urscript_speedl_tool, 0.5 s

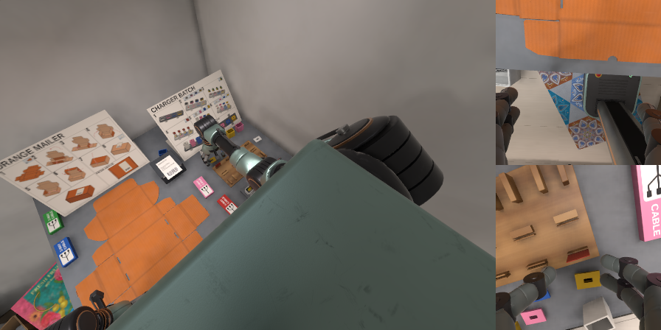R -155 746 464, 1 100 0, -88 0 -48, 48, tips 0 -33 145, 12 32 146, -12 31 146. L -332 676 -110, 0 100 0, 72 0 69, 126, tips 0 75 145, 12 -74 147, -12 -74 147. Base. Camera 816, 0 87 50, 100 0 0

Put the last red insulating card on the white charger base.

speedl(in_tool([0.000, -0.001, 0.030, 0.00, 0.00, 0.00]), a=5) # right
rq_move(176) # right
set_thumb([0.000, 0.010, 0.000]) # right
set_index([0.000, -0.011, 0.001]) # right
set_middle([0.000, -0.009, 0.000]) # right
speedl(in_tool([0.000, 0.000, 0.000, 0.00, 0.00, 0.00]), a=5) # left
rq_move(0) # left
set_thumb([0.000, 0.000, 0.000]) # left
set_index([0.000, 0.000, 0.000]) # left
set_middle([0.000, 0.000, 0.000]) # left
set_base([0.000, 0.000, 0.000])
